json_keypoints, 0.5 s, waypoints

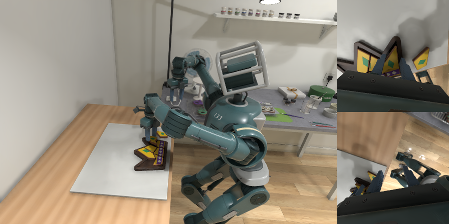R 291 -232 172, 0 1 -100, -87 -50 -1, 54. L 423 -7 58, 0 0 -100, -61 -79 0, 39. Base. Camera 383 867 695, -4 -87 -49, -100 2 6
{"right": {"points": [290.2, -232.8, 292.3, 322.6, -213.6, 172.6, 258.8, -250.5, 172.0]}, "left": {"points": [423.5, -7.5, 177.6, 405.4, -30.7, 57.5, 441.5, 16.1, 57.6]}, "base": [0.0, 0.0, 0.000]}

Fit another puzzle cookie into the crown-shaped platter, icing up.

{"right": {"points": [290.4, -235.0, 292.2, 322.3, -216.0, 172.3, 258.5, -253.0, 172.2]}, "left": {"points": [424.5, -7.5, 173.2, 407.5, -29.4, 53.2, 441.3, 14.7, 53.2]}, "base": [-0.2, 0.0, 0.000]}
